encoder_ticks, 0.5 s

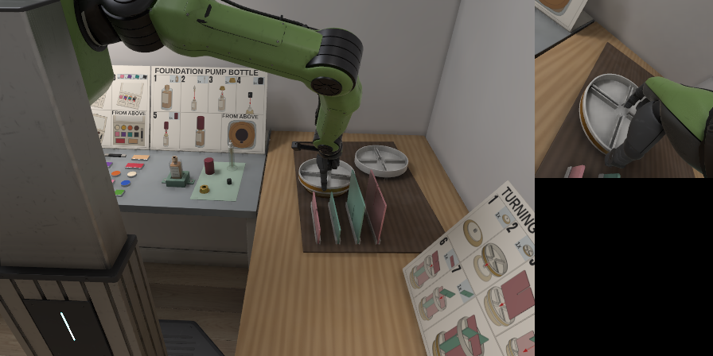R joints -50 77 90 -9 81, 314 -548 67, 1 -8 -100, 99 -16 2, 56, tips 15 -1 124, 16 97 125, 6 43 72, -10 40 64. Torso joints 811. Base. Camera -606 -423 670, 83 4 -55, 5 -100 0
1475,2926,3072,1940,2974,56,15,-1,124,16,97,125,6,43,72,-10,40,64,811,0,0,2048

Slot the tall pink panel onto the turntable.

1460,2950,3077,1938,2999,56,15,-1,124,15,95,125,6,44,74,-10,40,66,869,0,0,2048
